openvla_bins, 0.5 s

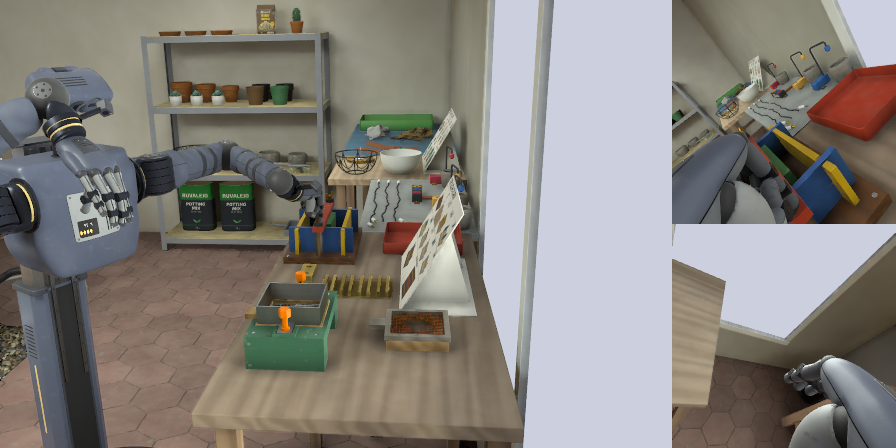R -406 -21 1173, 2 96 29, 82 15 -56, 96, tips 15 -12 123, 21 106 124, 4 106 125, -13 107 122, -28 104 102. L -50 -15 1997, 25 82 51, -41 57 -71, 0, tips 22 -44 80, 18 -44 123, 6 -43 75, -10 -41 66, -22 -39 59. Base. Camera 704, -2 -96 -29

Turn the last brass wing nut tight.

128 128 128 128 128 128 255 128 128 128 128 128 128 128 128 128 128 128 128 128 128 128 123 81 112 128 128 128 0 128 128 128 127 124 130 128 128 128 128 128 128 128 128 128 128 128 128
